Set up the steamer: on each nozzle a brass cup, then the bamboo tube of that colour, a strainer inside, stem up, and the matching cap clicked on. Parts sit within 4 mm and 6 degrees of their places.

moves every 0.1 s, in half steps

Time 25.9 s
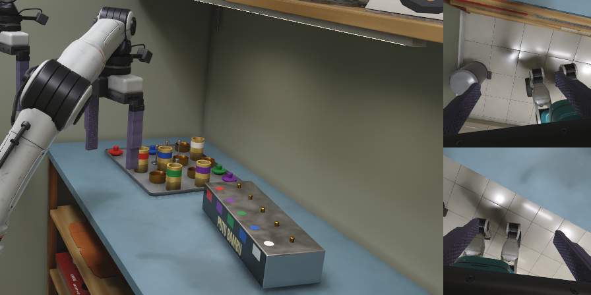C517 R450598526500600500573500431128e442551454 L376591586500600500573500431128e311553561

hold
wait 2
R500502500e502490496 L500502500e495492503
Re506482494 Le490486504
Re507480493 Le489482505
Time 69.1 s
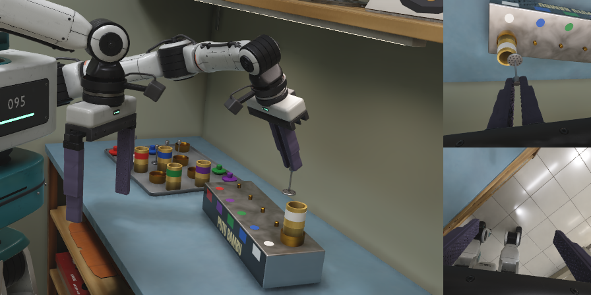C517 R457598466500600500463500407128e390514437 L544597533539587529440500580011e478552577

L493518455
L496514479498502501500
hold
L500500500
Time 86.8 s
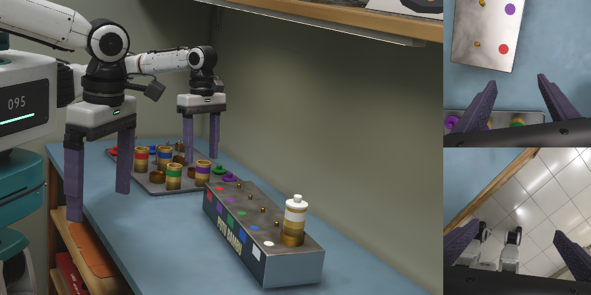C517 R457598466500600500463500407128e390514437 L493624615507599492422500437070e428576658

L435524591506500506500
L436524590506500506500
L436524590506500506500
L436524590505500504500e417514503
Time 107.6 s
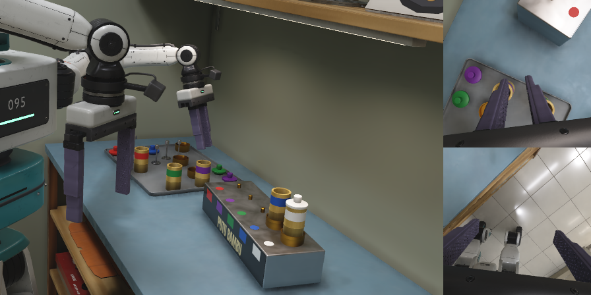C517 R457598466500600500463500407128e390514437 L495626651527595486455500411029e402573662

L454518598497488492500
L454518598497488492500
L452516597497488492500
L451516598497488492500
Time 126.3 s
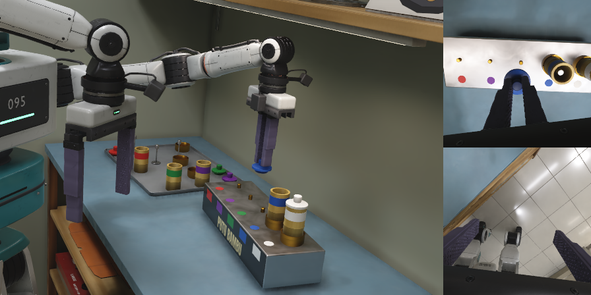C517 R457599466500600500463500407128e390514437 L533608569499600500551501414016e475565614

L550486411
L546494419
L534510438
L523520462
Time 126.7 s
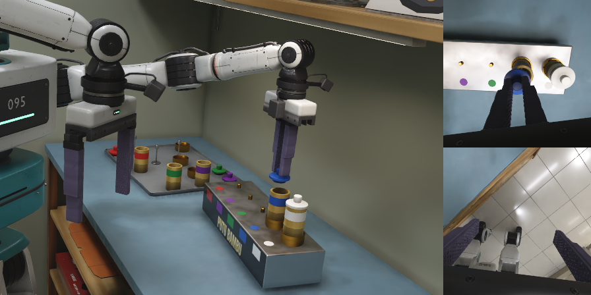C517 R457598466500600500463500407128e390514437 L541608553500600500552500414016e480562593

L511516484
hold
L502500499
hold
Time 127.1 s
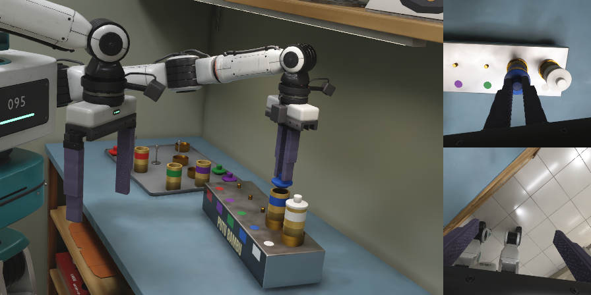C517 R457598466500600500463500407128e390514437 L542610552500600500551500414016e480563590

L500500500
hold
L498506501
L497512499
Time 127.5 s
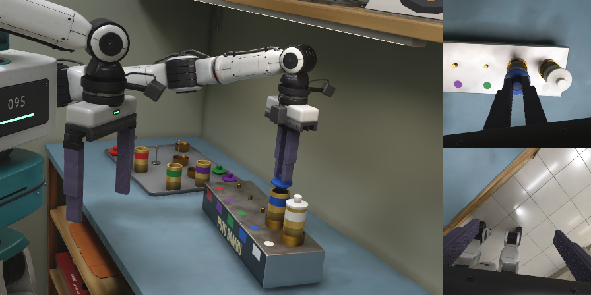C517 R457598466500600500463500407128e390514437 L542611552500600500551500414016e480563590

L499518498
L499518498
L500516500
L500512500
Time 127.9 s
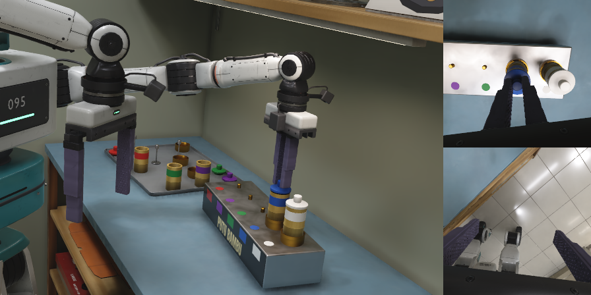C517 R457598466500600500463500407128e390514437 L542614552500600500551500414016e481565592

L500516500
L500520500
L500528500
L500534500
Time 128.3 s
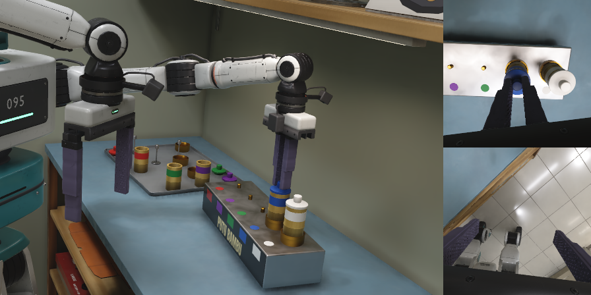C517 R457598466500600500463500407128e390514437 L542615552502600500551499414017e481566593

L500536500
hold
hold
L500516500
L500504500499500503512
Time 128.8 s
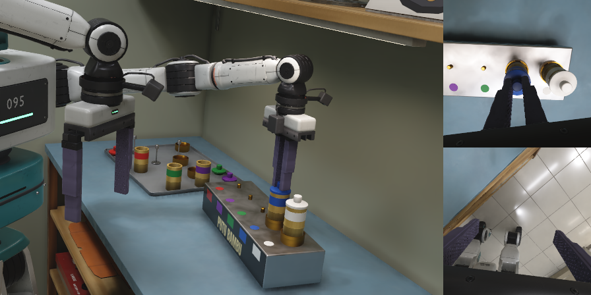C517 R457598466500600500463500407128e390514437 L542615552501600500552499414016e481566593

L500500500
hold
hold
hold
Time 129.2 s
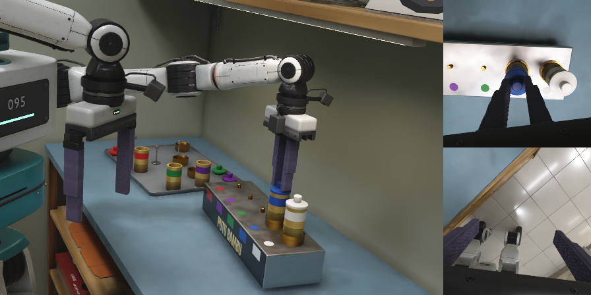C517 R457598466500600500463500407128e390514437 L542615552500600500552500414029e481566592

hold
L500498500
L498482501
L497466507
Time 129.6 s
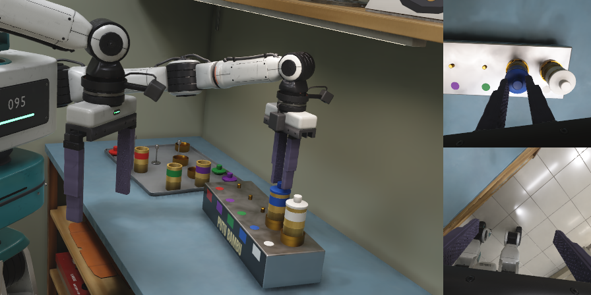C517 R457598466500600500463500407128e390514437 L541613552500600500552500414028e481565592

L490460525
L481462548500496500540e491482549
L471480573500494500540e482494583
L462500589501494502540
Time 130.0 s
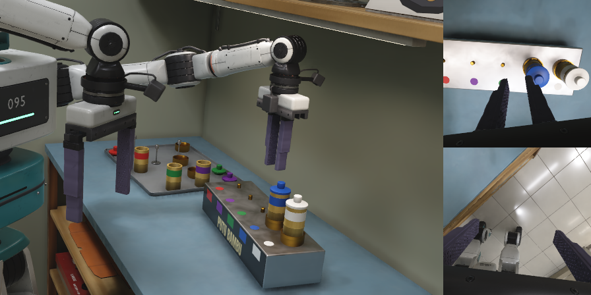C517 R457598466500600500463500407128e390514437 L537607564501600500554499416038e478563603

L458516598501492502540
L460524597500492500521
L459526595498492501500
L457526596499492503500
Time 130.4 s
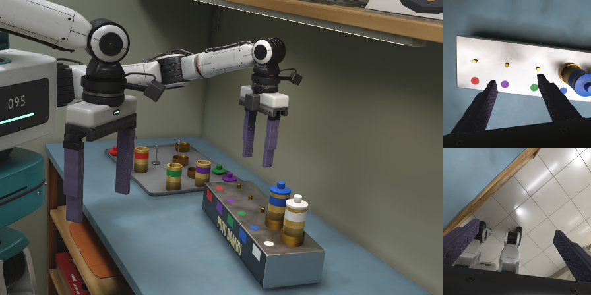C517 R457598466500600500463500407128e390514437 L528612586501600500559499419068e470568624

L459524595501492502500
L459526595501494502500
L460526597501494502500
L460526597501492502500
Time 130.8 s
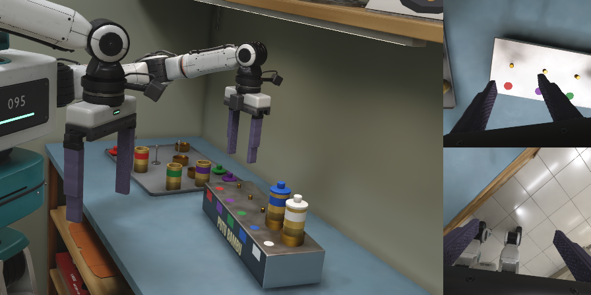C517 R457598466500600500463500407128e390514437 L519618607500600500563500422070e458572640

L460524597500492500500
L459524595500492500500
L459526595501492502500
L460526597501492502500
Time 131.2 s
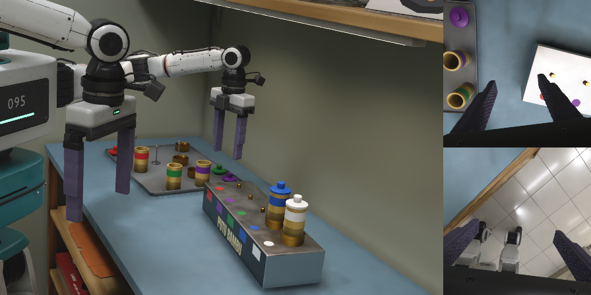C517 R457598466500600500463500407128e390514437 L510623628500600500568500426070e444574651

L460526597500492500500
L459524595500492500500
L459524595501494502500
L460526597501494502500e447508517
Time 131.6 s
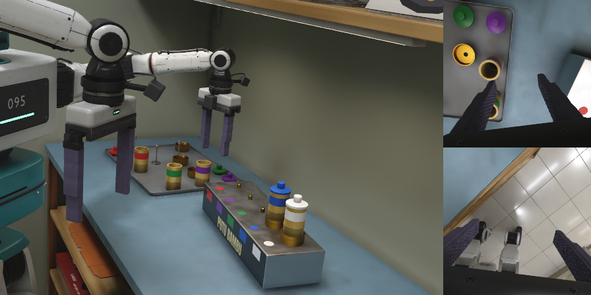C517 R457598466500600500463500407128e390514437 L502628649500600500571500430070e430575658

Re498506501 L460526597500492500500e450510515
L459524595500492500500e456504513
L461522591500492500500e464498511
L464522582502494499500e472500508
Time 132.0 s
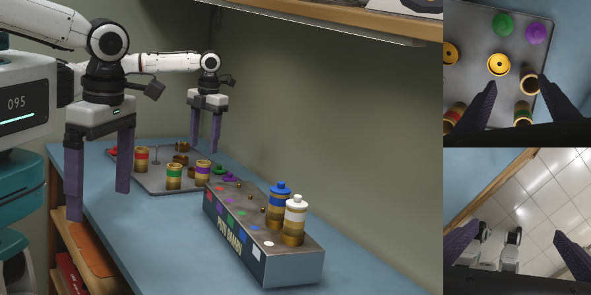C517 R457598466500600500463500407128e390514437 L493634670500600499576499434070e420576661

L473518562503496501500e482502505
L483512544503496501500e489502502
L491506523
hold
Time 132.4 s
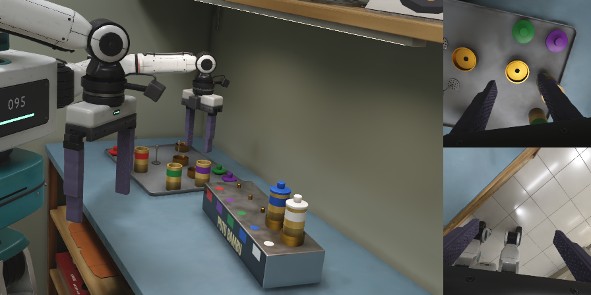C517 R457598466500600500463500407128e390514437 L490636678500600500577500436070e417576661

L500500500500500500500
hold
L500502500
L500514500
L500532500
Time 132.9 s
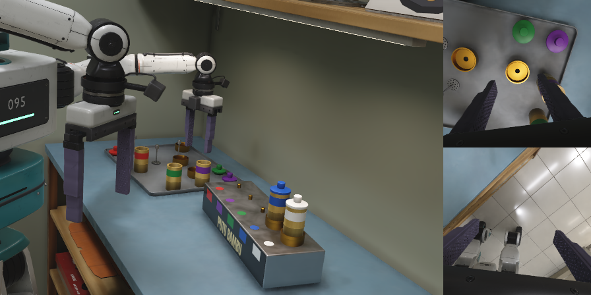C517 R457598466500600500463500407128e390514437 L490637678500600500577500436070e417576661

L500550500
L500560500
L500562500
L500556500
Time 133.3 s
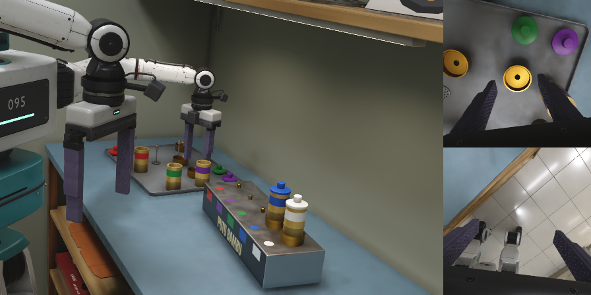C517 R457598466500600500463500407128e390514437 L490649678500600500577500436070e417576661

L500542500
L500526500500500500473
L500514500
hold
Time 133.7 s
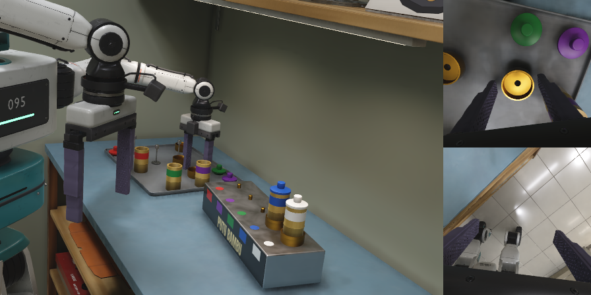C517 R457598466500600500463500407128e390514437 L490656678500600500577500436060e418576661

hold
hold
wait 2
L500482500
L500458500
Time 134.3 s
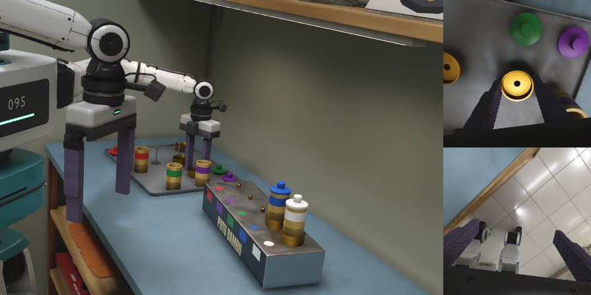C517 R457598466500600500463500407128e390514437 L490655678500600500577500436052e418576661

L500432500
L501414497e497502502
L506414487e503504501
L512428474500498500500
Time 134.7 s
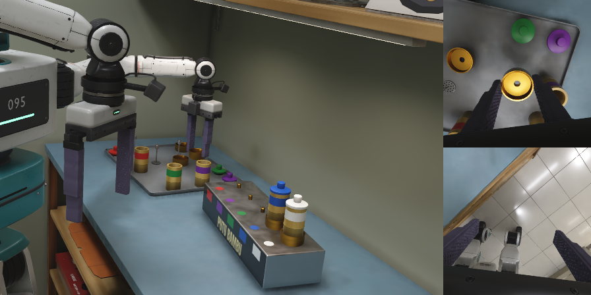C517 R457598466500600500463500407128e390514437 L490638677500600500577500436052e417576661

L523454447500496500500
L534476424500496500500
L542488407500494500500
L544492398498494501500
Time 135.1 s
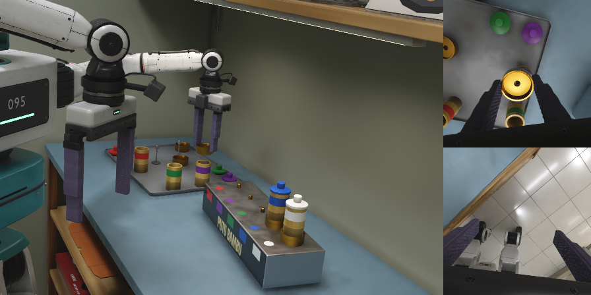C517 R457598466500600500463500407128e390514437 L497631661500600501579500439052e423575660

L547492394498494501500
L547492394499494498500
L545492396499494498500
L546492397500494500500
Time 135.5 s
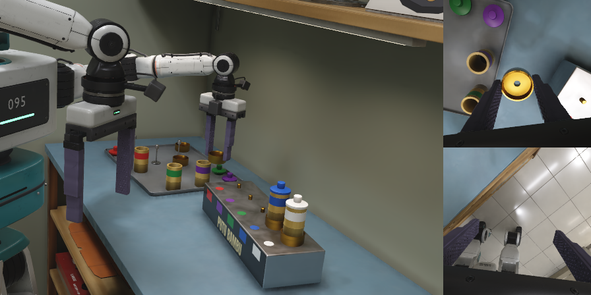C517 R457598466500600500463500407128e390514437 L507630638500600500582500443052e435575656

L546492397500494500500
L546492397499494498500
L546492397497494499500e568494454
L546492397497494499500e569492449
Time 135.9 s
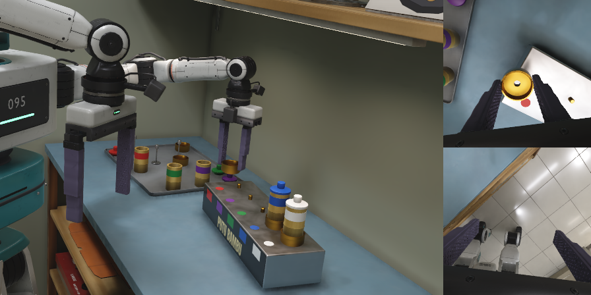C517 R457598466500600500463500407128e390514437 L516628616500600500585500447052e450575647

L547494394499494498500e568488443
L545494396500494500500e568490435
L545492396500494500500
L546496397499494498500
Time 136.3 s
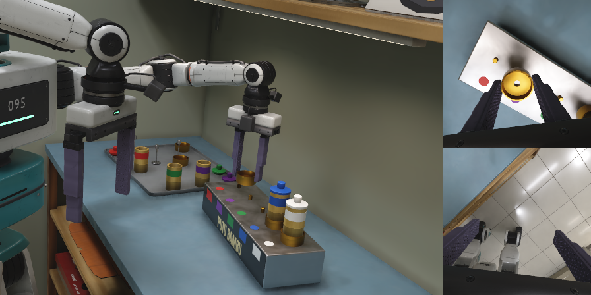C517 R457598466500600500463500407128e389515437 L526627593499600500587501451052e465573633

L545500403501494497500
L540506410499496498500
L530514431499496498500
L518520458
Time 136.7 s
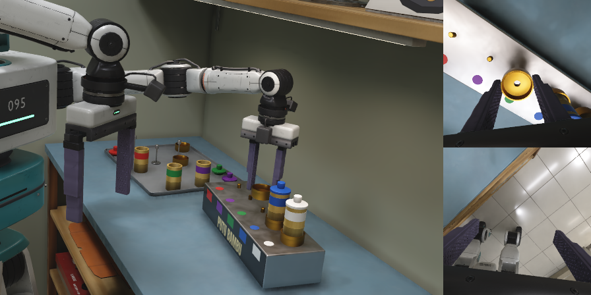C517 R457598466500600500463500407128e389514437 L534628573499600500589501454052e474572617

L509514480
hold
hold
hold
hold
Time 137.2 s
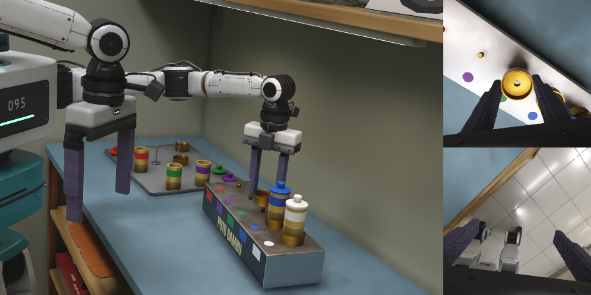C517 R457598466500600500463500407128e389515437 L535630571500600500589500454052e475573615

L498506501
L498512501
L498516501
L500518500
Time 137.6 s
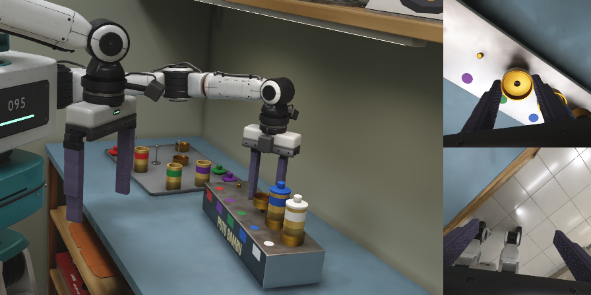C517 R457598466500600500463500407128e389515437 L535632571500600500589500454052e475574616

L500520500
L500518500
L500510500
hold
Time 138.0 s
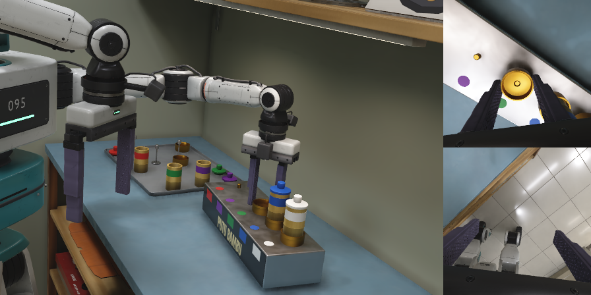C517 R457598466500600500463500407128e389515437 L535636571500600500589500454052e475576616

hold
L500500500500500500512
hold
hold
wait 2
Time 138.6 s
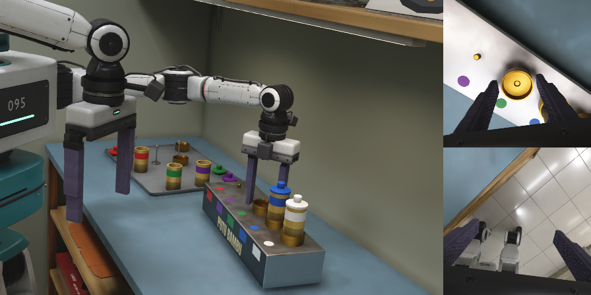C517 R457598466500600500463500407128e389515437 L535636571500600500589500454064e475576616

hold
L500498500
L499482503
L494464506
L482456521
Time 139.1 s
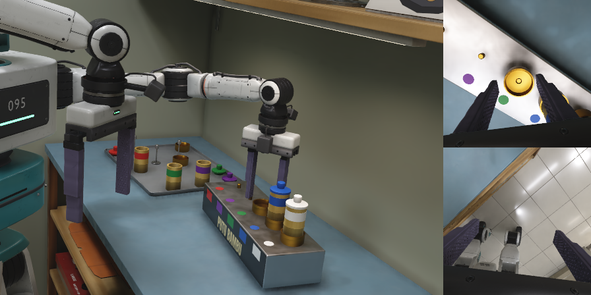C517 R457598466500600500463500407128e390515437 L534631572500600500589500454064e475574616

L468458539500500500496
L450474563e460492568
L435492580e445496585
L429506586
